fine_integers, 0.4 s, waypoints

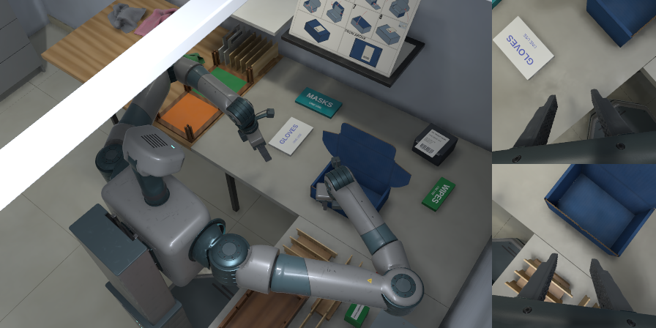R 499 -282 174, 21 13 -97, 56 -83 1, 58. L 528 59 166, 24 -11 -96, -47 -88 -1, 60. Base. Camera -239 -719 1598, 38 45 -81, 67 -73 -8
49865,-28180,17431,-29175,-9034,-3738,5776,52770,5950,16617,29716,-7433,4027,6027,0,0,0

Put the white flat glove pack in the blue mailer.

49650,-28020,17435,-29148,-9090,-3534,6076,49469,12249,17465,29130,-9053,3504,6019,1,9,2
